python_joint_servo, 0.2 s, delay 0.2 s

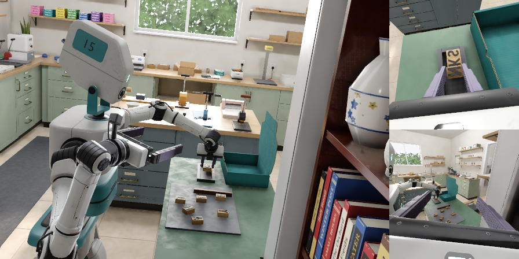R joints 21 59 49 112 -48 88 -8, 330 -317 1330, 47 88 -7, 87 -48 -13, 128. L joints 94 60 -112 76 -119 86 114, 499 605 907, -2 61 -79, 100 3 0, 44. Torso joints 372. Base. Camera 449 -1414 1704, -2 96 -29, 99 5 10
right.servo_j([0.367, 1.028, 0.847, 1.958, -0.841, 1.532, -0.144])
right.gripper.move(0.128)
left.servo_j([1.641, 1.045, -1.962, 1.326, -2.084, 1.494, 1.986])
left.gripper.move(0.044)
torso.move(0.372)
base.move(0.000, 0.000, 0.000)

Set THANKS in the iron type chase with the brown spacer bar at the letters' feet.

left.servo_j([1.624, 1.037, -1.963, 1.310, -2.086, 1.476, 1.988])
left.gripper.move(0.035)
